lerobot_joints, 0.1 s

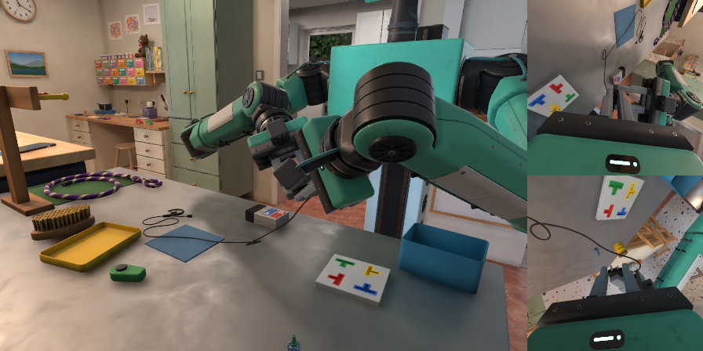R joints 61 31 -61 115 -125 59 -134, 591 29 158, 44 68 -58, -60 70 37, 27. L joints 60 20 -41 79 -76 101 -149, 612 45 163, -39 -69 -61, -21 -58 79, 9. Torso joints 575. Camera 1002 281 318, -75 -59 -28, -62 78 1
{"right_j1.pos": 61.1, "right_j2.pos": 31.2, "right_j3.pos": -61.2, "right_j4.pos": 115.2, "right_j5.pos": -124.5, "right_j6.pos": 58.7, "right_j7.pos": -134.2, "right_grip.pos": 24, "left_j1.pos": 60.3, "left_j2.pos": 20.1, "left_j3.pos": -40.5, "left_j4.pos": 78.6, "left_j5.pos": -76.3, "left_j6.pos": 100.8, "left_j7.pos": -149.1, "left_grip.pos": 8, "t1.pos": 575.3}

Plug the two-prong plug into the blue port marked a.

{"right_j1.pos": 61.0, "right_j2.pos": 31.2, "right_j3.pos": -61.3, "right_j4.pos": 115.3, "right_j5.pos": -125.1, "right_j6.pos": 58.6, "right_j7.pos": -134.2, "right_grip.pos": 61, "left_j1.pos": 60.2, "left_j2.pos": 20.1, "left_j3.pos": -40.5, "left_j4.pos": 78.6, "left_j5.pos": -76.2, "left_j6.pos": 100.7, "left_j7.pos": -149.0, "left_grip.pos": 0, "t1.pos": 575.3}
